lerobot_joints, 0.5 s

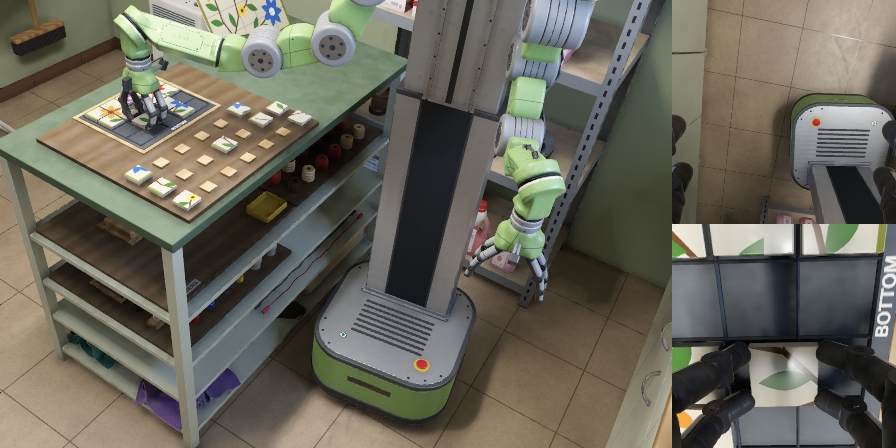R joints 73 21 37 42 137 124 -17, 232 -708 38, 0 -1 -100, 16 99 -1, 41, tips 18 -29 146, 18 29 146, -18 29 146, -18 -29 146. L joints 14 -34 57 92 65 -153 140, 370 270 50, 0 0 -100, 0 -100 0, 126, tips 18 74 147, 18 -74 147, -18 -74 147, -18 74 147. Torso joints 750. Base. Camera 1449 265 1034, -71 -25 -66, -40 91 8
{"right_j1.pos": 73.4, "right_j2.pos": 20.8, "right_j3.pos": 37.3, "right_j4.pos": 42.4, "right_j5.pos": 136.5, "right_j6.pos": 124.1, "right_j7.pos": -17.3, "right_grip.pos": 33, "right_thumb_x.pos": 18.4, "right_thumb_y.pos": -28.6, "right_thumb_z.pos": 146.4, "right_index_x.pos": 18.4, "right_index_y.pos": 28.7, "right_index_z.pos": 146.4, "right_middle_x.pos": -18.4, "right_middle_y.pos": 28.7, "right_middle_z.pos": 146.3, "right_ring_x.pos": -18.4, "right_ring_y.pos": -28.8, "right_ring_z.pos": 146.2, "left_j1.pos": 14.4, "left_j2.pos": -33.5, "left_j3.pos": 56.7, "left_j4.pos": 91.7, "left_j5.pos": 64.7, "left_j6.pos": -153.4, "left_j7.pos": 140.2, "left_grip.pos": 100, "left_thumb_x.pos": 18.4, "left_thumb_y.pos": 74.0, "left_thumb_z.pos": 146.6, "left_index_x.pos": 18.4, "left_index_y.pos": -74.1, "left_index_z.pos": 146.5, "left_middle_x.pos": -18.4, "left_middle_y.pos": -74.1, "left_middle_z.pos": 146.5, "left_ring_x.pos": -18.4, "left_ring_y.pos": 74.1, "left_ring_z.pos": 146.5, "t1.pos": 750.4, "forward.pos": 0.0, "left.pos": 0.0, "turn_left.pos": 0.0}

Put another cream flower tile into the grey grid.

{"right_j1.pos": 72.2, "right_j2.pos": 15.3, "right_j3.pos": 39.5, "right_j4.pos": 49.0, "right_j5.pos": 135.8, "right_j6.pos": 120.3, "right_j7.pos": -14.4, "right_grip.pos": 38, "right_thumb_x.pos": 18.4, "right_thumb_y.pos": -31.8, "right_thumb_z.pos": 146.5, "right_index_x.pos": 18.4, "right_index_y.pos": 32.6, "right_index_z.pos": 146.6, "right_middle_x.pos": -18.4, "right_middle_y.pos": 31.8, "right_middle_z.pos": 146.5, "right_ring_x.pos": -18.4, "right_ring_y.pos": -32.6, "right_ring_z.pos": 146.4, "left_j1.pos": 14.4, "left_j2.pos": -33.5, "left_j3.pos": 56.7, "left_j4.pos": 91.7, "left_j5.pos": 64.7, "left_j6.pos": -153.4, "left_j7.pos": 140.3, "left_grip.pos": 100, "left_thumb_x.pos": 18.4, "left_thumb_y.pos": 74.0, "left_thumb_z.pos": 146.6, "left_index_x.pos": 18.4, "left_index_y.pos": -74.1, "left_index_z.pos": 146.5, "left_middle_x.pos": -18.4, "left_middle_y.pos": -74.1, "left_middle_z.pos": 146.5, "left_ring_x.pos": -18.4, "left_ring_y.pos": 74.1, "left_ring_z.pos": 146.5, "t1.pos": 750.4, "forward.pos": -0.1, "left.pos": 0.0, "turn_left.pos": 0.0}
